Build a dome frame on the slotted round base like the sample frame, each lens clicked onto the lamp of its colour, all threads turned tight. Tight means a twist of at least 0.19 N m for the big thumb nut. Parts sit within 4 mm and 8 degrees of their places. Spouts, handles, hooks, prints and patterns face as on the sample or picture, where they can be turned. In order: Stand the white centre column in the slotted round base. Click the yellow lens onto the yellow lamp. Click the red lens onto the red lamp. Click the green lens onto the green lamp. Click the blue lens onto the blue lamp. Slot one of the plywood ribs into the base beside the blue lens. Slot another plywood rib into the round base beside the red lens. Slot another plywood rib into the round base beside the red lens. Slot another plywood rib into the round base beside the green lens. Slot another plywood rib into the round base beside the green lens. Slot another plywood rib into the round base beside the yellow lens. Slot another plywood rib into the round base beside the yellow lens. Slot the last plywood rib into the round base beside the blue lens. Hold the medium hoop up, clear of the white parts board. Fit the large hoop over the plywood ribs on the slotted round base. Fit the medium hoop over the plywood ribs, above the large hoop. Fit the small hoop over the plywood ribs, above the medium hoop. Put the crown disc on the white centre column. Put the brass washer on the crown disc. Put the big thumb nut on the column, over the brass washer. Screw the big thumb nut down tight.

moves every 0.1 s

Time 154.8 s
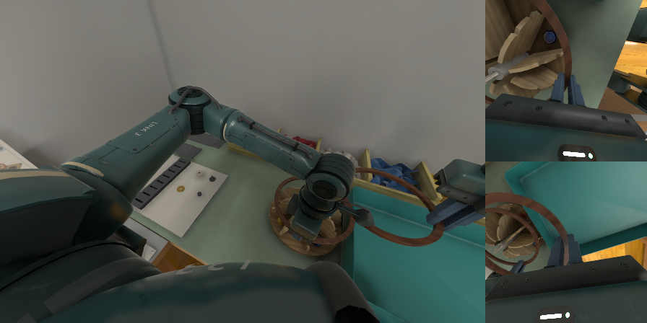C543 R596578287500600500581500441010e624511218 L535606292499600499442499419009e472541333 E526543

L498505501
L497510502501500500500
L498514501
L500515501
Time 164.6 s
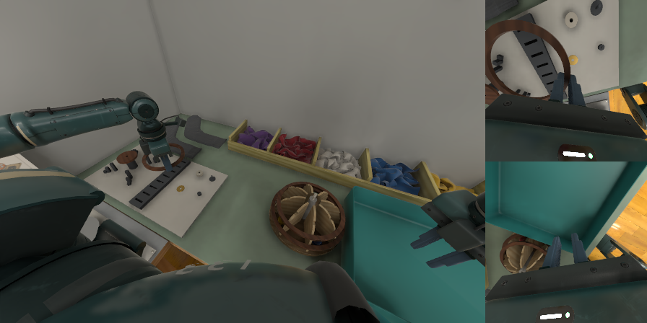C543 R589585274500600502518502402021e627517209 L441599346500600500547500412010e383540298 E526543

R551482475 L559492473500524499500
R548483477 L560492474499525500500
R538486483 L560492474499525500500
R526491488 L559492474500524500500
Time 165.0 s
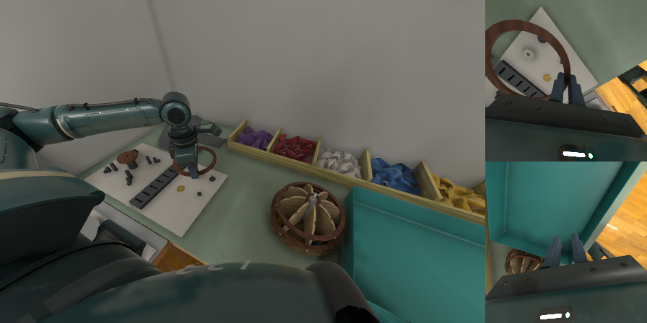C543 R608578264500600501518501402021e627528191 L466596334500600499513499401010e394541313 E526543

R514495494e499505494 L559492474500524500500e546492540
Re499498499 L560492474500524499500e553490537
L560492474500523499500e558492534
L559492473499522500500e563496530
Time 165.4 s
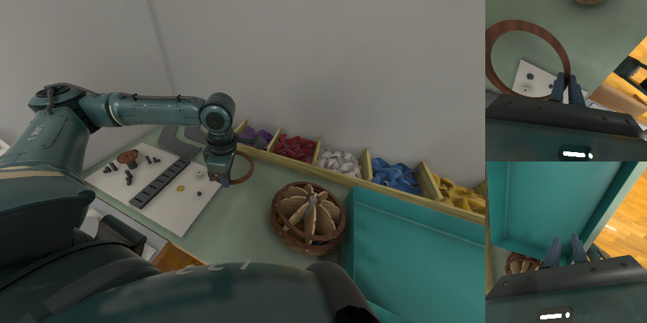C543 R612576263501600501517501402021e627529189 L492592322500600500478500403010e416538329 E526543

Re501502501 L559491473499520500500e567494522
L560492473500518499500
L560492474500516499500
L559492474500514499500
